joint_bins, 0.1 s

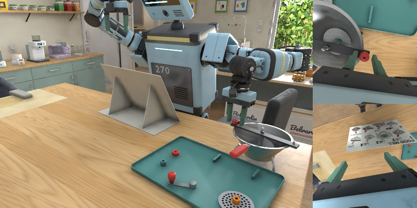R joints 140 33 -79 97 -51 115 -104, 332 -152 442, 0 0 -100, 0 100 0, 110. L joints 34 94 -21 122 94 -90 -159, 319 455 125, -1 0 -100, -16 -99 0, 42. Torso joints 501. Base. Camera 1164 715 498, -75 -57 -35, -60 80 0

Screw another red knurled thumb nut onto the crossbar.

128 128 128 128 128 128 128 255 133 116 137 126 126 110 137 98 128 128 128 128
